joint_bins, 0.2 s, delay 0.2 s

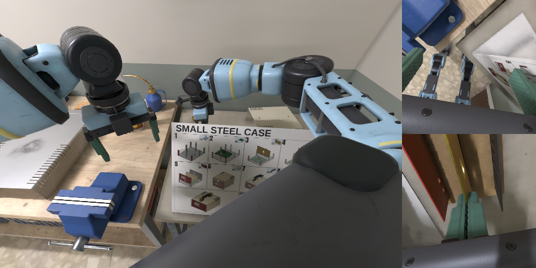R joints 106 39 -106 76 92 -86 -18, 540 -315 104, -11 -16 -98, 83 -56 0, 1. L joints 110 7 -81 88 96 -100 82, 431 -31 267, 0 0 -100, 0 -100 0, 110. Torso joints 489. Base. Camera 121 -42 566, 61 -36 -70, -51 -86 0

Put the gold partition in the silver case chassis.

144 153 124 156 131 121 129 0 129 128 128 128 128 128 128 255 127 128 128 128
